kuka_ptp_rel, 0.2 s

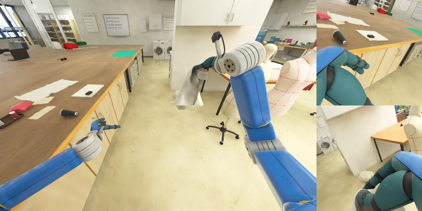R joints 53 36 -4 116 25 -97 100, 649 -185 1252, 65 59 -48, 67 -74 0, 0, tips 17 41 124, 17 55 125, 6 45 63. L joints 11 61 -26 133 -3 -75 143, 562 272 969, 78 -38 -50, -44 -90 0, 96, tips 15 12 123, 21 -106 124, 4 -106 125. Torso joints 597. Base. Head 0 36. Camera 140 0 1403, 81 0 -59, 0 -100 0

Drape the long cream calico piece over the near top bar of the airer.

L: PTP_REL {A1 -0.06, A2 0.04, A3 0.04, A4 0.00, A5 0.01, A6 0.06, A7 0.03}
SET_base({forward 62.8, left 0.5, turn_left 1.02})
